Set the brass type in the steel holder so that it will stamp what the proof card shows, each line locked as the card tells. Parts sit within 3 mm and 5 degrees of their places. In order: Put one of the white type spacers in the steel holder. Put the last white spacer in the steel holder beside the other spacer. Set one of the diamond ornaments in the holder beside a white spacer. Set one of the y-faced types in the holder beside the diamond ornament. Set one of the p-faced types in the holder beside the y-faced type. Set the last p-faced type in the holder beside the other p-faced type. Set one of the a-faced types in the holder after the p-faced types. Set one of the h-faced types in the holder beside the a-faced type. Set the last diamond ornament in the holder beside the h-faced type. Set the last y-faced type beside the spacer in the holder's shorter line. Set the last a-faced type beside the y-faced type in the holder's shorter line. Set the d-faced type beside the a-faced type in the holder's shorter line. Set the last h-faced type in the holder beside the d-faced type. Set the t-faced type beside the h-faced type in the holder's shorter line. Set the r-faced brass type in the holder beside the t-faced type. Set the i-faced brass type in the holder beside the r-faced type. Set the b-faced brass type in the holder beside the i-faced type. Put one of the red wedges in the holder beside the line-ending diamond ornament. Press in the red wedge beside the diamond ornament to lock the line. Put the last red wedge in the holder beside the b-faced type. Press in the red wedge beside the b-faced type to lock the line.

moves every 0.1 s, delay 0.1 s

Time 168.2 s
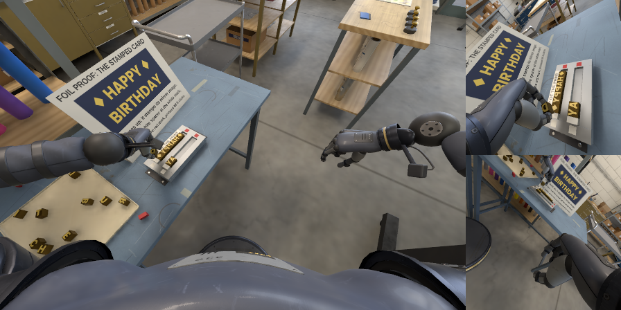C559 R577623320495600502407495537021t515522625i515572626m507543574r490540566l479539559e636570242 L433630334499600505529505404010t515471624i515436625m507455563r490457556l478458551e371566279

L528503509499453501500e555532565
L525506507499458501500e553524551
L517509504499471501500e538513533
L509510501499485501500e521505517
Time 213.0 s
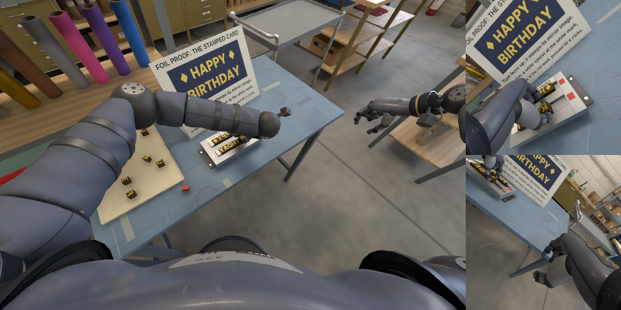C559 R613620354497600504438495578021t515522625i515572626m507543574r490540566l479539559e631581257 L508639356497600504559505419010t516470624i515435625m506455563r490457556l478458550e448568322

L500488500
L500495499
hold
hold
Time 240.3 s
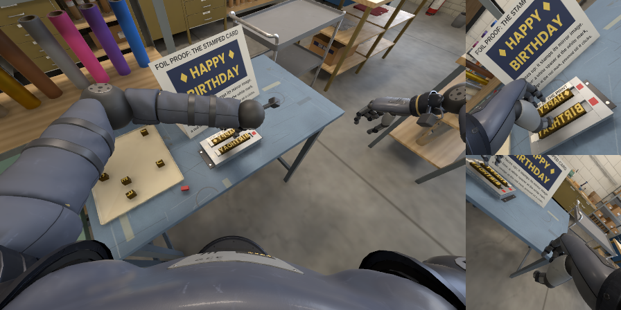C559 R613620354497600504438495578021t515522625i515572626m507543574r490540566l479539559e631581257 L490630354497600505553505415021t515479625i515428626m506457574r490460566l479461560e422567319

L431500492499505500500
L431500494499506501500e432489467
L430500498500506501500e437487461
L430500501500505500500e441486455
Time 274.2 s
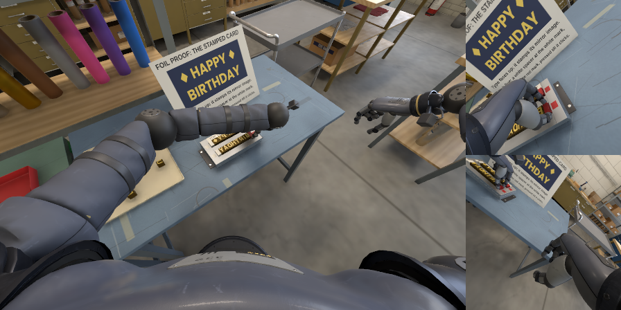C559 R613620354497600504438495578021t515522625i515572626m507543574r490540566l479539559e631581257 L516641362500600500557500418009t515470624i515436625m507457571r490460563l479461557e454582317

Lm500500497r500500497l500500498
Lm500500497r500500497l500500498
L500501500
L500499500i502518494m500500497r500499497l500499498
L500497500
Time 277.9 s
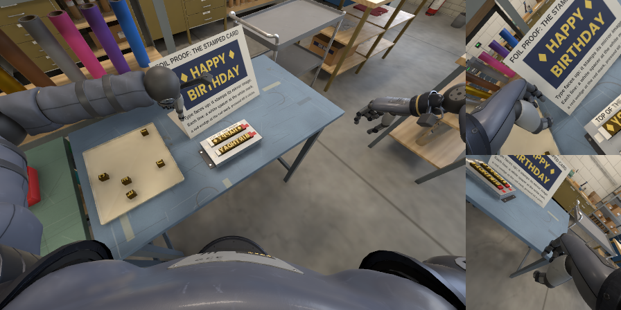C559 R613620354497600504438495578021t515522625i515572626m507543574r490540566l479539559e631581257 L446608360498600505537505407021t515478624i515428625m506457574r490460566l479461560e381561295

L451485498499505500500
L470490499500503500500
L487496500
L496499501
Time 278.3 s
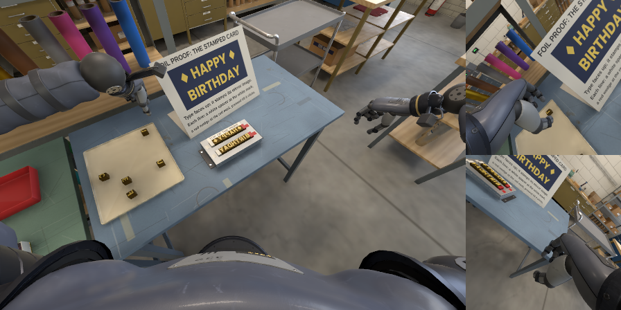C559 R613620354497600504438495578021t515522625i515572626m507543574r490540566l479539559e631581257 L428603359499600505532505405021t515478624i515428625m506457574r490460566l479461560e373557283

hold
hold
L500500499
hold
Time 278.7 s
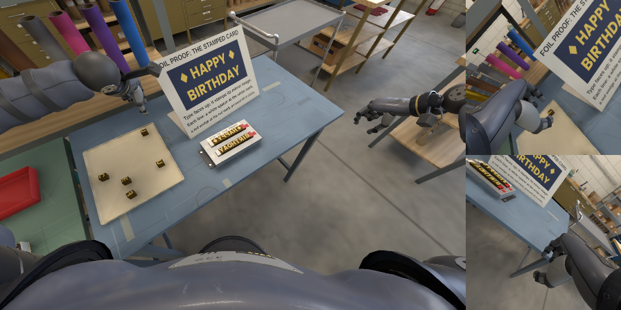C559 R613620354497600504438495578021t515522625i515572626m507543574r490540566l479539559e631581257 L428603359498600505532505405021t515478624i515428625m506457574r490460566l479461560e372557283

hold
hold
hold
hold
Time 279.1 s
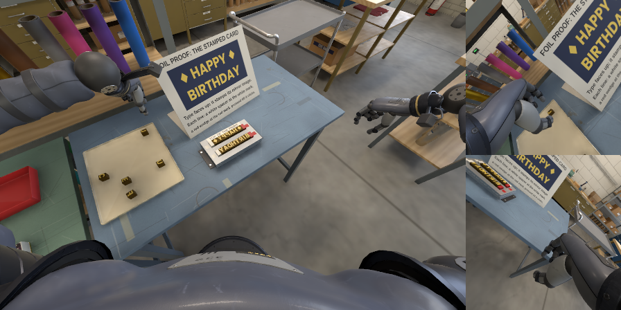C559 R613620354497600504438495578021t515522625i515572626m507543574r490540566l479539559e631581257 L428603359498600505532505405021t515478624i515428625m506457574r490460566l479461560e372557283

hold
hold
hold
hold
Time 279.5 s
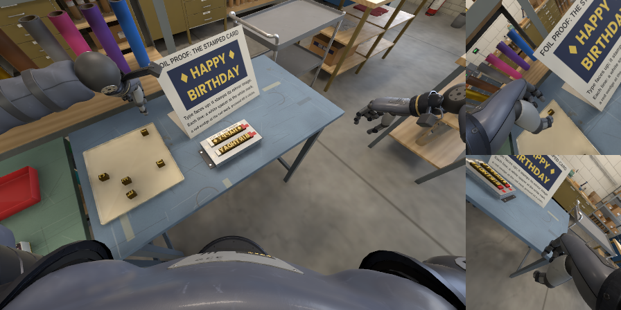C559 R613620354497600504438495578021t515522625i515572626m507543574r490540566l479539559e631581257 L428603359498600505532505405021t515478624i515428625m506457574r490460566l479461560e372557283

done
